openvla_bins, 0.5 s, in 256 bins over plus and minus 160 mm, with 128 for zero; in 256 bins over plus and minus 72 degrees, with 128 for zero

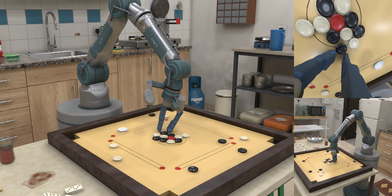R 58 120 1224, -23 90 36, -97 -23 -2, 21. Base. Camera 1214, -2 -97 -26

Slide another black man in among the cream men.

128 129 124 128 128 128 59 128 128 128
